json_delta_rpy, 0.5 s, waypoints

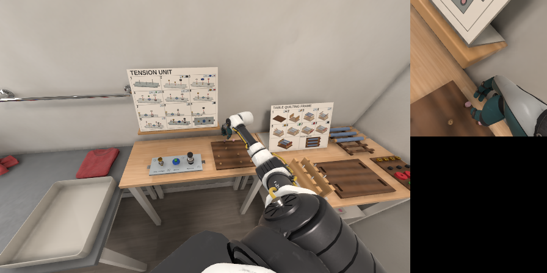R 518 -574 880, 0 0 -100, 98 -18 0, 22, tips 15 28 124, 24 65 125, 6 65 125, -10 40 66, -21 39 60. Base. Head -37 41. Camera 70 -57 1483, 59 -45 -67, -60 -80 1

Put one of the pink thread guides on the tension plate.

{"arm": {"position": {"x": 3.1, "y": 5.0, "z": -36.9}, "rotation": {"roll": 0.1, "pitch": 0.1, "yaw": 5.5}, "thumb": {"thumb_x": 0.1, "thumb_y": -0.2, "thumb_z": 0.0}, "index": {"index_x": 0.0, "index_y": 0.1, "index_z": 0.0}, "middle": {"middle_x": 0.0, "middle_y": -0.5, "middle_z": 0.2}, "ring": {"ring_x": -0.8, "ring_y": 0.0, "ring_z": 0.0}, "little": {"little_x": 0.7, "little_y": 0.0, "little_z": -0.4}}}
